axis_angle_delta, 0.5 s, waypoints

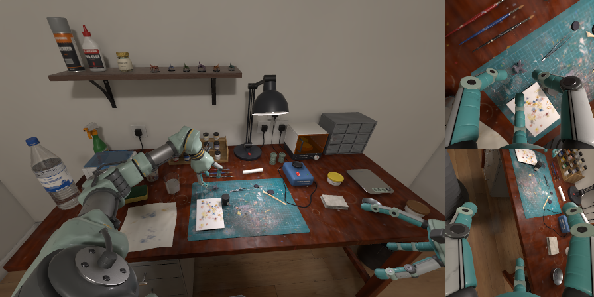R 543 -62 943, -3 75 -66, 98 14 11, 142, tips 0 -82 147, 71 41 147, -71 41 147. L 524 503 837, 34 -9 -93, 63 -72 30, 48, tips 0 32 147, 28 -16 146, -27 -16 147. Camera 94 60 1372, 64 56 -53, 65 -76 0

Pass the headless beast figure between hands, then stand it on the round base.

right position: 0.0 0.0 0.0; rotation: 0.61 -0.73 0.30 0.1
left position: 1.1 0.0 -1.1; rotation: -0.41 0.46 0.79 2.3; gripper: 4.7; thumb: 0.0 -0.1 0.0; index: 0.0 0.0 0.0; middle: 0.0 0.0 0.0
